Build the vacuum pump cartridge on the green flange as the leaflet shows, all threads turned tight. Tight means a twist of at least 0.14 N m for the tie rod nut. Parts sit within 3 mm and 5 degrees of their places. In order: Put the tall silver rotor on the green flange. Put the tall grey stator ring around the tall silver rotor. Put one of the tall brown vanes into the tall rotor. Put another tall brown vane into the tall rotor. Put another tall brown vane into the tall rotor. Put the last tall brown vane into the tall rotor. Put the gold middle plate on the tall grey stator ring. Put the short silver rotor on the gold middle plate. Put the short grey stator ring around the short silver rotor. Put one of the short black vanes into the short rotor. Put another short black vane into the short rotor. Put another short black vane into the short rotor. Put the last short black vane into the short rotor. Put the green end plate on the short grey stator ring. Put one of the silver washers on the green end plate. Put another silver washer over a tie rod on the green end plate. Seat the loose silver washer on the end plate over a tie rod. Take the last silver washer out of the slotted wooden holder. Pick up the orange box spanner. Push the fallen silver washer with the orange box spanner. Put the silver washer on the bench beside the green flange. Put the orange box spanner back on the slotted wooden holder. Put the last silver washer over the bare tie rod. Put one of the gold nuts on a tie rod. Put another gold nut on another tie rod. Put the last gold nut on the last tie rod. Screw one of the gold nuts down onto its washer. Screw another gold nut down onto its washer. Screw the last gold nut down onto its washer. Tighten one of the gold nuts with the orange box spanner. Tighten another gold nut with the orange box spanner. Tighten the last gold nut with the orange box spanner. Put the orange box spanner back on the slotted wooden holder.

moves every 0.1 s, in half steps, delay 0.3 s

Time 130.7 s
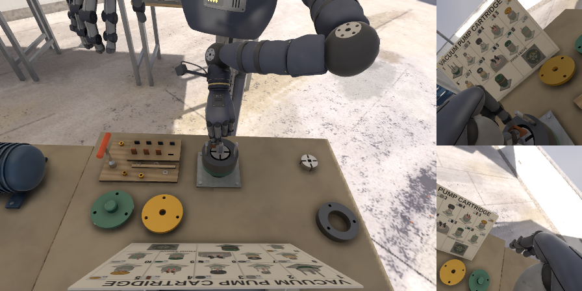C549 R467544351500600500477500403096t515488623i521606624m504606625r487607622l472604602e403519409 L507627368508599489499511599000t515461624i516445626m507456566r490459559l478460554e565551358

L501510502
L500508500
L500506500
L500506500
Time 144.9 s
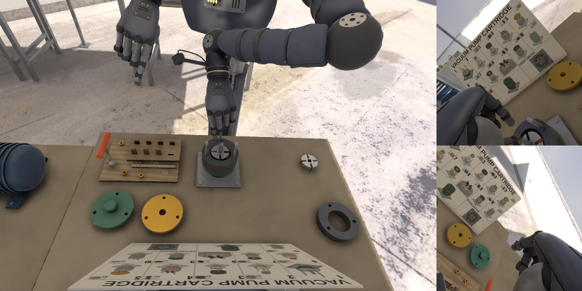C549 R463578378474596493502493400072t515488623i515605624m506544580r490540571l479538571e394537414 L507617368508599487496513599005t515468625i515439626m507456574r490460566l479461559e566547357

Rr500501497l500500498
R500504500t500507502i500487502 L508496497500502500500
R500512500t500512502i500483502r500500498l500500499 L524488493503508501500
R502516499t500511501i500485501r500500499 L544482487503512501500e565468499
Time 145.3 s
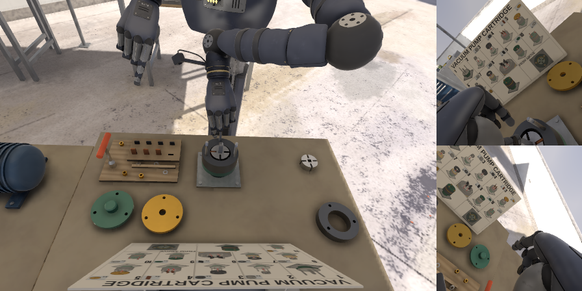C549 R463578378474596493502493400072t515488623i515605624m506544575r490540568l479539561e394537414 L507617368508599487496513599005t515468625i515439626m507456574r490460566l479461559e566547357

R503518498t500511500i500489500 L563476482503516501500e593456505
R504520499t500509500i500489500 L575470476504520502500e621446517
R503524501t500510500i500489500 L583464465504524502500e648444537
R501528502t500510500i500489500 L588460455504526502500e666446564
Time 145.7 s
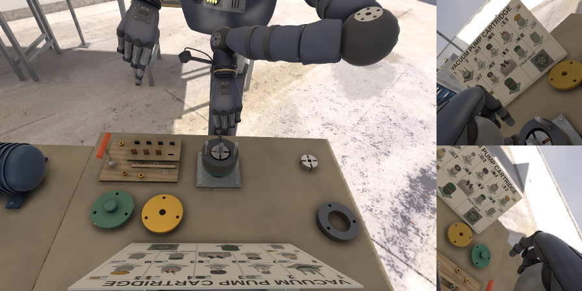C549 R463581377474596493502493400049t515501625i515587626m506544575r490540566l479539560e394539414 L516613365507599488505511599005t515468625i515439626m507456574r490460566l479461559e579540358

R498530501t500509500i500488500 L594458446507526503500e671454595
R498532501t500509500i500487500 L602458450506526501500e669470620
R501536502t500509500i500491500 L608458467506526501500
R501538502t500510500i500493500 L611458485506528501500
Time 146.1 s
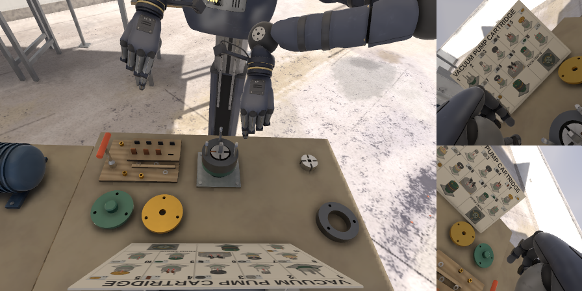C549 R463586377474596493502493400032t515512625i515574626m506544575r490540566l478539560e394543415 L533606357504599490521509597005t515468625i515439626m507456574r490460566l479461559e614529371

R499542503t500512500 L606458496506528501500e608562663
R498542501t500502499i501496499 L601460496506526501500
R498544501t500506498i501493498m500500498r500500498l500501498 L596464485504526499500
R498546501t500503500i500500499m500499500r499500500l501500500e498520504 L581466477504524499500
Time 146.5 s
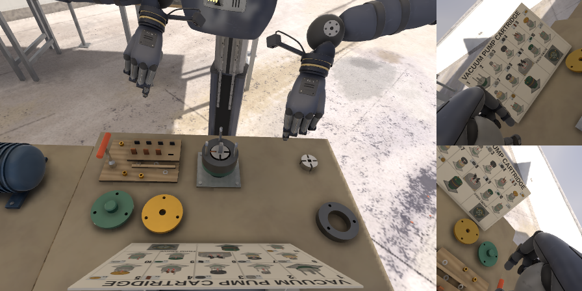C549 R463594377474596493502493400015t515523625i515563626m506544575r490540566l478539560e394548415 L556597351501600495540505591005t515468625i515439626m507456574r490460566l479461559e643534405

R497546499t500506499i500498499m500500499r500500499l501500500e504518502 L567472478504520499500
R499546498t500505499i500498499m500500497r500500497l500500498 L554478483503516498500
R500546500m500500497l500500497 L540484487503512498500
R500546500m500500497r500500497 L527490494502508499500
